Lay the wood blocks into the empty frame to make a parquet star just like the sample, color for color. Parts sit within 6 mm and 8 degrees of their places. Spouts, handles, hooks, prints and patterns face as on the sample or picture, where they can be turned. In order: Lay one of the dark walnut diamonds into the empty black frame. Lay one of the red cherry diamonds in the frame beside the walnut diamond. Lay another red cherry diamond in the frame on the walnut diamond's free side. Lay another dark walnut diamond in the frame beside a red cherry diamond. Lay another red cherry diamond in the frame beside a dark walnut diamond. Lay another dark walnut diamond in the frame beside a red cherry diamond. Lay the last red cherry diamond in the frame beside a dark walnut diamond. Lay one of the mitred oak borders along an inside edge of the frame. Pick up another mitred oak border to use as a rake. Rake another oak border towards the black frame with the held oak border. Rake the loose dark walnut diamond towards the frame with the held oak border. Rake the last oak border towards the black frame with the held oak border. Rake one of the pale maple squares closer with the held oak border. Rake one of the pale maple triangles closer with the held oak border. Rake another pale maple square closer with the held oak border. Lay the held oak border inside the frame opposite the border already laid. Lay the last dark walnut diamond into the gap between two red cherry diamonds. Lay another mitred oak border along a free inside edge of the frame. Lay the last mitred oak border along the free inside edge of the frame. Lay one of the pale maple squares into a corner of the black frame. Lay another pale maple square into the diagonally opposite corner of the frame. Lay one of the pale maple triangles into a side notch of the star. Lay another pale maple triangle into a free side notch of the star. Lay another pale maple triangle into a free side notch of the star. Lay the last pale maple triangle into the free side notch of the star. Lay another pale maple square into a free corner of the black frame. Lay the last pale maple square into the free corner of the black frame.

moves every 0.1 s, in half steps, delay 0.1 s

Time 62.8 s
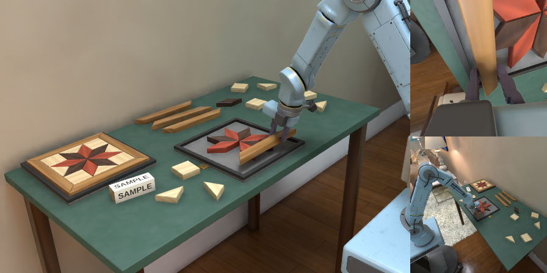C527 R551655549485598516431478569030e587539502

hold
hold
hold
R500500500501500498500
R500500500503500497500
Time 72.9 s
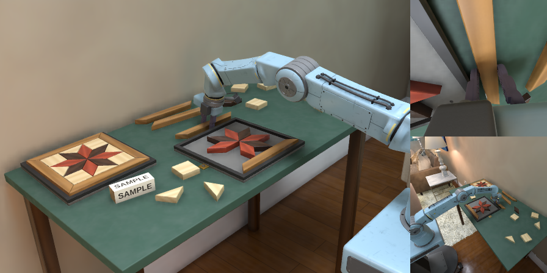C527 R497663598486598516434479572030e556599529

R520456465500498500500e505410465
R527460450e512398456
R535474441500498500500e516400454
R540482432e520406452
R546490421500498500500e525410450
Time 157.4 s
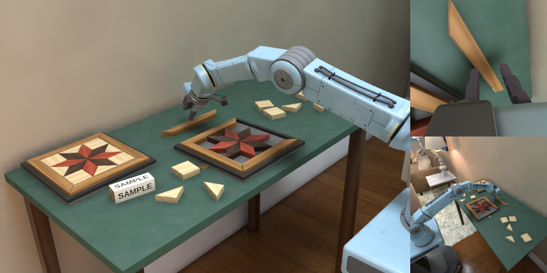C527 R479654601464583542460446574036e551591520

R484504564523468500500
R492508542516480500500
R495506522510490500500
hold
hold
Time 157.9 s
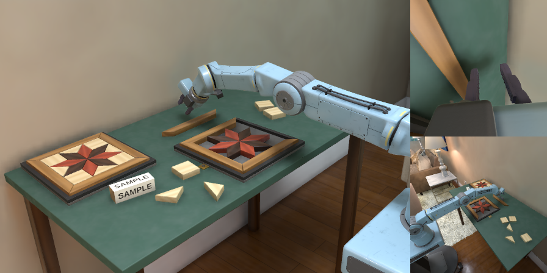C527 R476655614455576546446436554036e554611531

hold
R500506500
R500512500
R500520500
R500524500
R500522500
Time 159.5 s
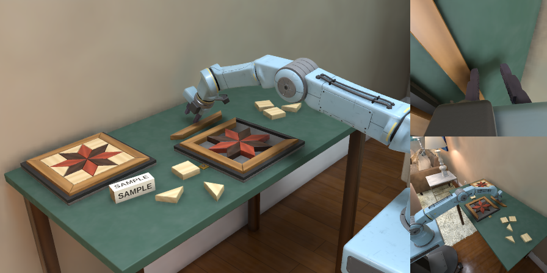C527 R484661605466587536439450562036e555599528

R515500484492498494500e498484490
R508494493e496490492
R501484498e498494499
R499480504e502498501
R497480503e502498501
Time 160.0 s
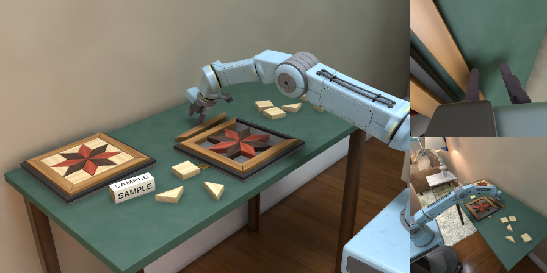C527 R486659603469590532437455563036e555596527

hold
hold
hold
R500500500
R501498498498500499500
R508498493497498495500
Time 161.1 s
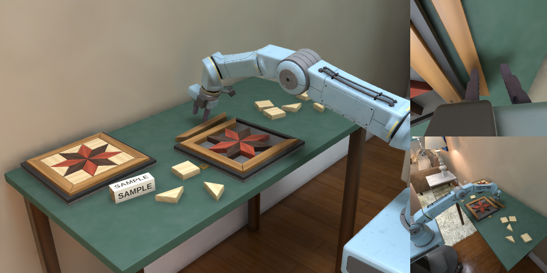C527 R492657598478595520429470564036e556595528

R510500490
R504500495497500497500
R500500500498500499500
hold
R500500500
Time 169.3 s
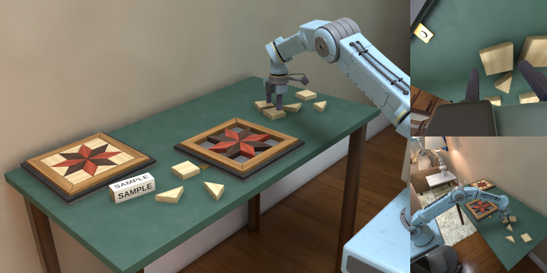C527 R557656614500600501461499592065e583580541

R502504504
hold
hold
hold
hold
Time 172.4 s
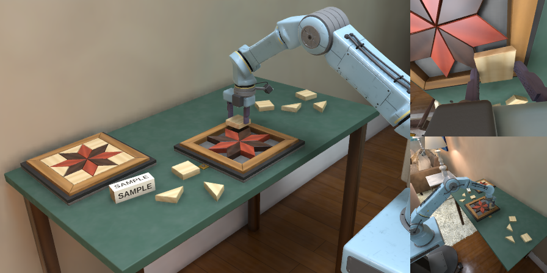C527 R524654582500600501430499572057e567568522

hold
hold
R500504500
R500508500
R500512500
R500512500
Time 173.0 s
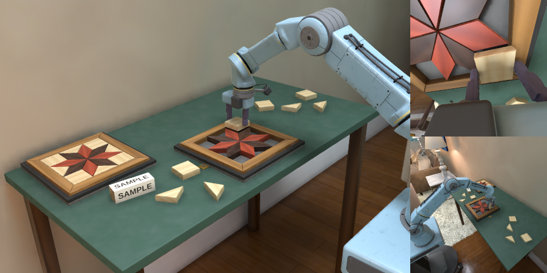C527 R524655581500600501430499572057e567568522

R500512500
R500510500
R502510501e491506498
R500510500
R498508499
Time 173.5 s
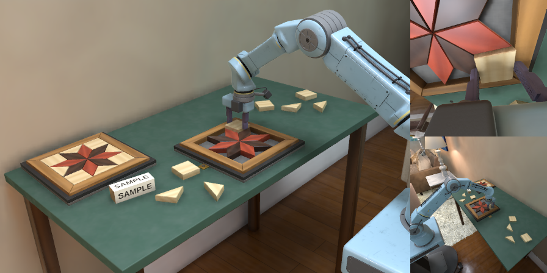C527 R524658582500600501430499572057e566570522

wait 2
R500500500500500500510
R500500500500498500505
hold
R500500500500500500500
hold
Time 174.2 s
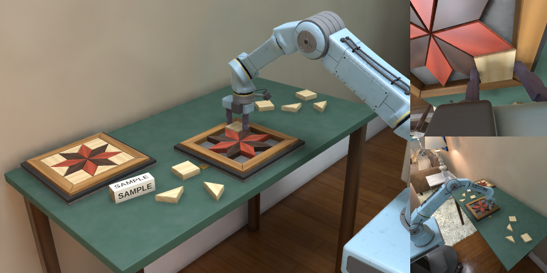C527 R524659581500600501430499571057e566570522

hold
hold
R495494493
R489486481500502500500
R477484461
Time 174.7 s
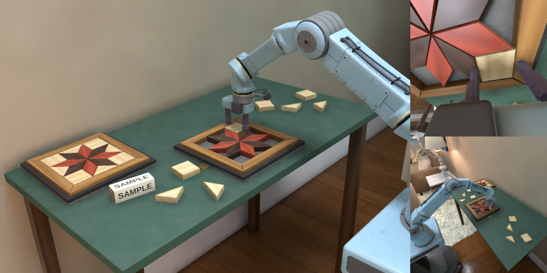C527 R524659581500600501430499571062e565570522

R464486443500504500507
R451492424500506500500
R442498412500506500500
R438500409500506500500
R436498407500506500500
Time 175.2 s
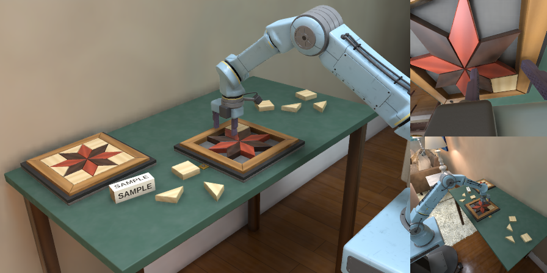C527 R513656564499600501433499574069e560565511

R437500406500506500500
R436500404500506500500e464502440
R436500404500506500500e464506440
R436500407500506500500e467508442
R443502418500506500500
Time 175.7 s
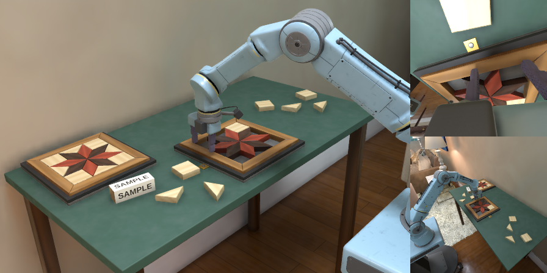C527 R495656538499600501437499578069e551564495

R454504430498504499500
R466504447
R477506468500502500500
R488506486
hold
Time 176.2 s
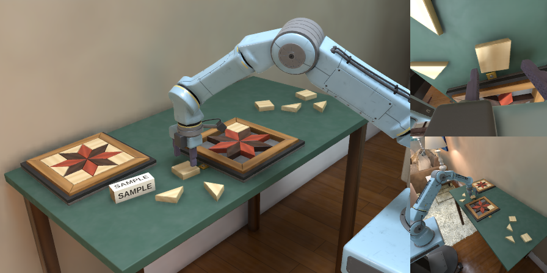C527 R483657521500600500440500580069e545567485

hold
R500506500
R500512500
R502518501
R502522501
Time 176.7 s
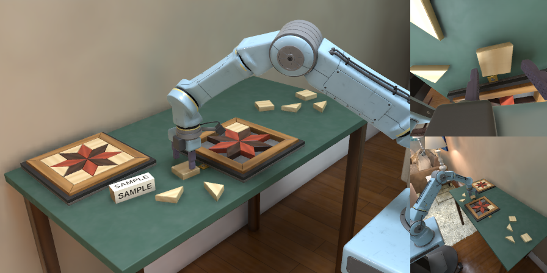C527 R483659521500600500441500580069e544568485

R502520501
R500512500500500500480
R500506500
hold
hold
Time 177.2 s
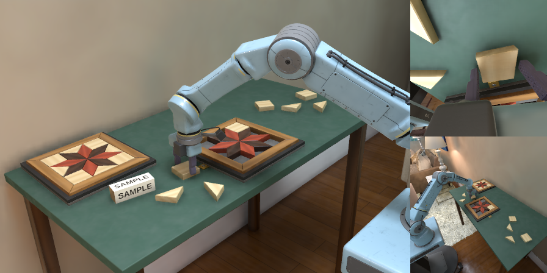C527 R483662521500600500440500580058e544570486

hold
hold
hold
R502492501
R504482501
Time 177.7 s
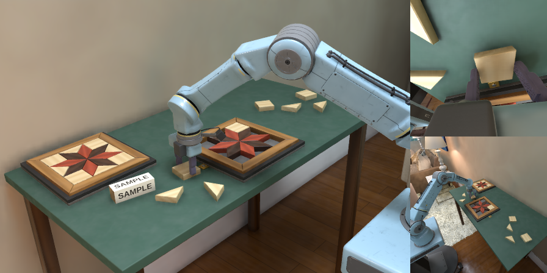C527 R483662521500600500440500580057e544570486

R520466504500498500500
R541458510500496500500
R567462518500492500500
R588474525500490500500
R605486529500490500500e558442511
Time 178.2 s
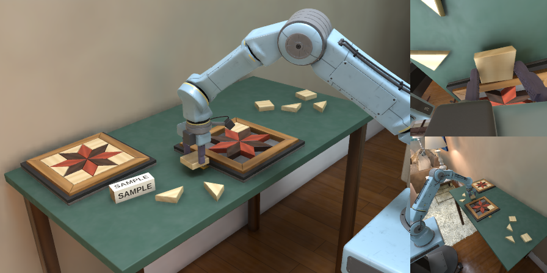C527 R494654524500600500437500578057e554557487

R608496528500488500500e556448514
R598502525500490500500e550460517
R585502522500492500500
R560506515500494500500
R535508510500496500500
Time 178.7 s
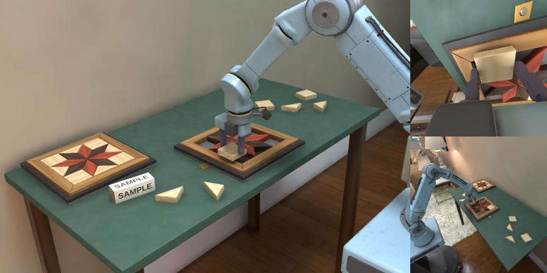C527 R519653530499600500431499572057e565547491

R515508504
hold
hold
hold
R500498500496500499500
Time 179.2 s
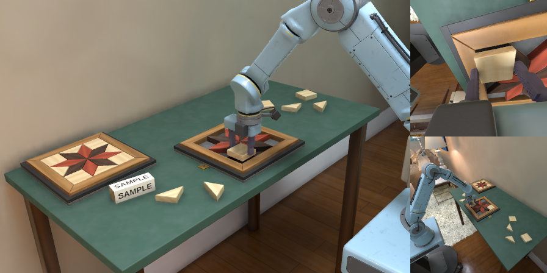C527 R524654531499600500430499571057e567546492

R500496500488500498500
R500496500484500500500
R498496499484500500500
R498496499483500499500
R498496499483500499500
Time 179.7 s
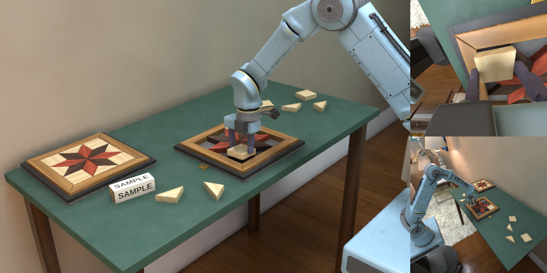C527 R524653531500599487429509570057e569548498

R498500499487502500500
R500504497
R500508500497500500500
R502508501
R500508503
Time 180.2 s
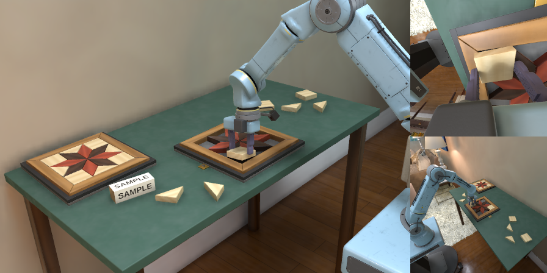C527 R524654531500598481430514570057e569550501

R499504504
R499500507
R501500508
R501500506504500501500
R500502500513500500500
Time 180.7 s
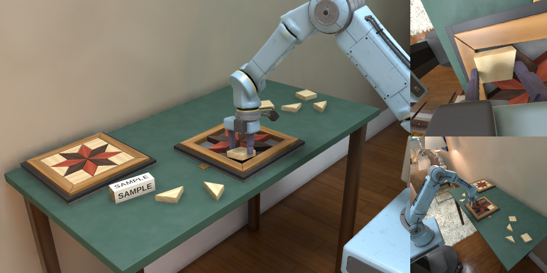C527 R524655533500598482430513570057e569550502

R500502497516500500500
R500502497516500500500
R500502497518500499500
R498502496518500499500
R500504497513498500500
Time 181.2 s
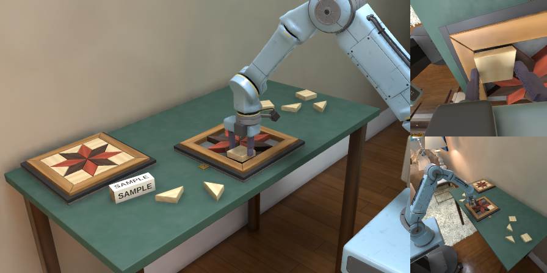C527 R524656532500600496430503571057e567548496

R500508500
R500508500502500501500
R500508500
R500508500
R500510500
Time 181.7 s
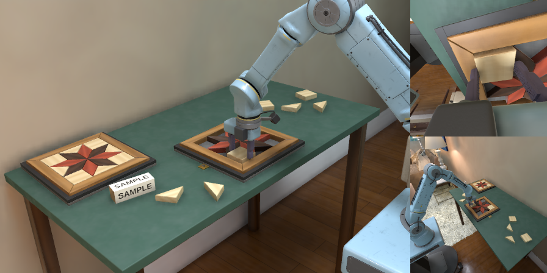C527 R524658532500600500430499571057e566548494

R500508500
hold
hold
hold
R500500500500500500510
R500500500500500500505
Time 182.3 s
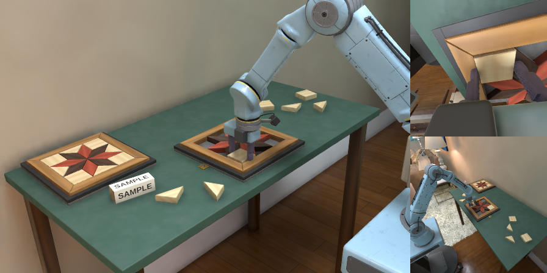C527 R523659532500600500430500571057e565549494

hold
hold
R497496495
R488488486500502500500
R470484471500506500500
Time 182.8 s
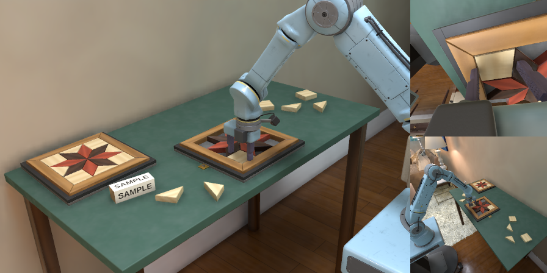C527 R523659531500600500430500571062e565549494

R450486454500508500500
R434492439500510500490e465512451
R420496430500512500500
R411500423500514500500
R409502422500514500500
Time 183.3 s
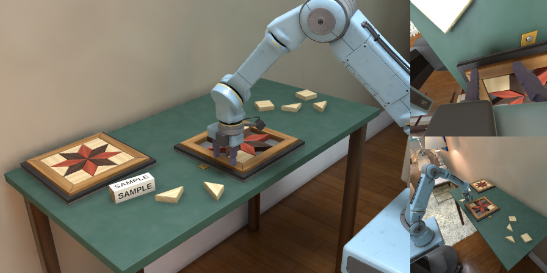C527 R508656518500600500436500577052e559551483

R410502420500512500500
R409500422500514500500
R415500427500514500500
R426502435500510500500
R442504451499508502500e471534466
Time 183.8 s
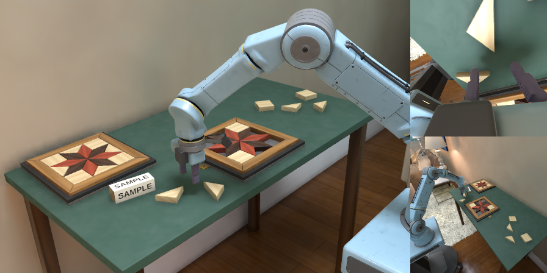C527 R482656495500600500447500585052e545563468

R461506469499506502500
R481506482
R494504495
hold
hold
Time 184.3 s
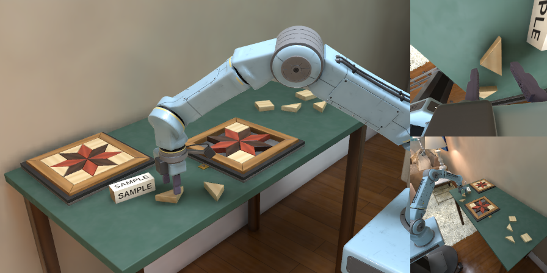C527 R474657488500600500450500587052e542566465

R500504500
R500510500
R500520500
R500524500
R500520500
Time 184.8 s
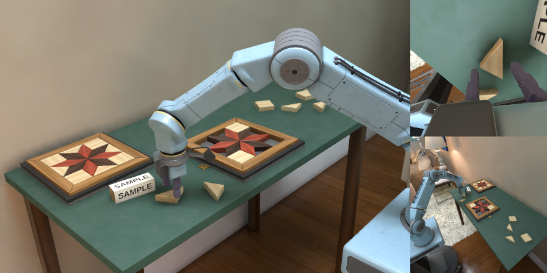C527 R474660488500600500450500587052e541568465

R500512500500500500480
hold
R500502500
hold
hold
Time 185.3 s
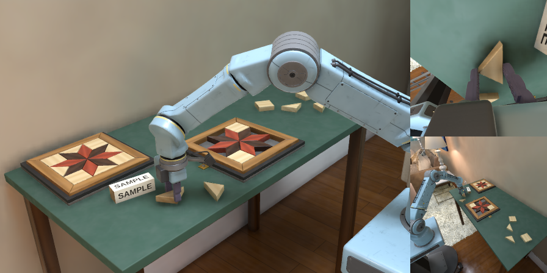C527 R474662489500600500450500587039e540569466

hold
hold
R500492503500500500490
R502482504
R506468518
R512458536500498500500
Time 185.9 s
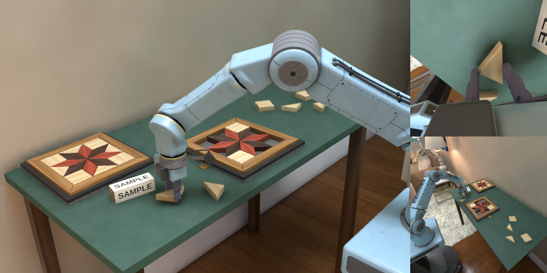C527 R475660489500600500450500587039e541567466

R523462560500494500500
R534474579500492500500
R539488595500492500500
R541496602500492500500
R541500605500490500500
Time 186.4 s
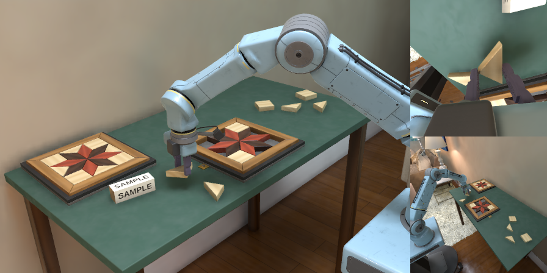C527 R483653509500600500445500583039e547562480

R541500608500490500500e516502559
R543500606500490500500e516506557
R543500606500492500500
R543500606502492501500
R543500606502490501500
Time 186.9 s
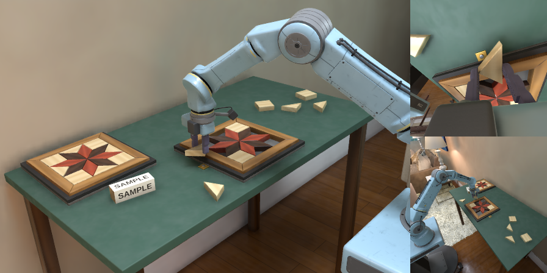C527 R495652539500600500438500578039e552564497

R543500606500490500500
R541500605500492500500
R537502594500492500500
R529504575500492500500
R521506553
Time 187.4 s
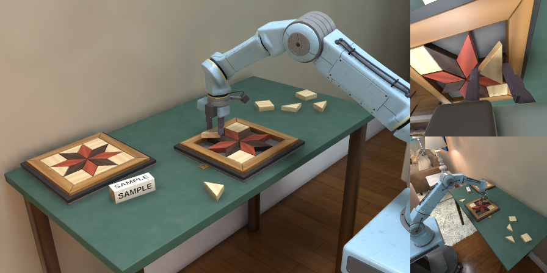C527 R505653564499600500432500573039e557569511

R513508531
R504504514
R502502504
R500502500500498500500
R500500500
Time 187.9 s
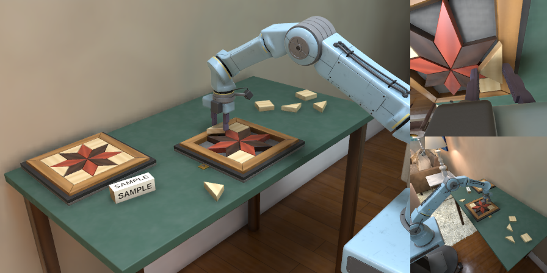C527 R508654572499600500430499572039e559572516

hold
R500500500
R500504500
R497508500
R497512500
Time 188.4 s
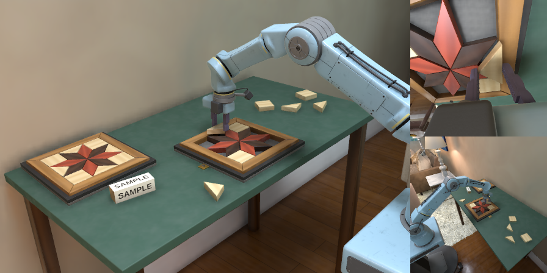C527 R508655572499600500430500571039e559572516

R500512500
R500510500
R500510500
R500510500
R500510500
